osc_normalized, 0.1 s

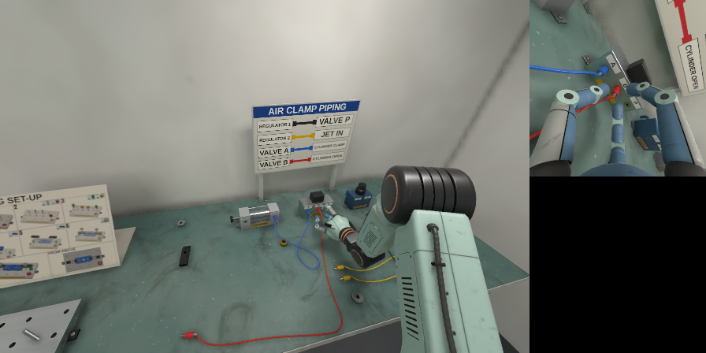R 604 -191 926, 96 6 -27, 19 -86 48, 30, tips 0 -23 147, 20 12 147, -19 11 146. Base. Head -13 33. Camera 60 189 1528, 81 -19 -55, -23 -97 0

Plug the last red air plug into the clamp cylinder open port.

[-0.082, 0.113, 0.013, -0.001, 0.019, 0.090, 0.59, 0.000, 0.000, 0.000, 0.000, 0.000, 0.000, 0.000, 0.000, 0.000, 0.000, 0.000, 0.000, 0.000, 0.000]
